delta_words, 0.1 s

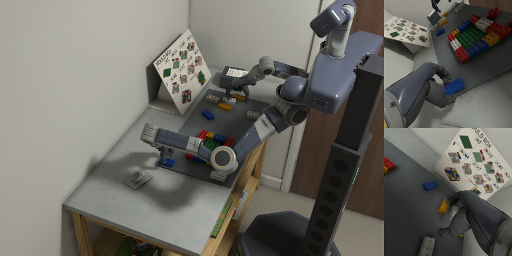R 256 1171 1732, 0 100 0, -91 0 41, 71, tips 15 4 124, 24 89 125, 7 90 125, -9 40 66, -21 39 60. L -74 1221 1351, 0 100 0, -34 0 -94, 40, tips 15 -20 124, 24 -74 126, 6 -74 125, -10 -41 66, -21 -39 59. Base. Camera 1269, 2 62 79, 100 -3 0

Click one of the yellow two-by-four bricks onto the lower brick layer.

R right 12 away 52 tipaway 0 close 1t500500500i500500500m500499500r500500500l500500500 L right 0 open 1t500501501i500501500m500500500r500500499l500500500
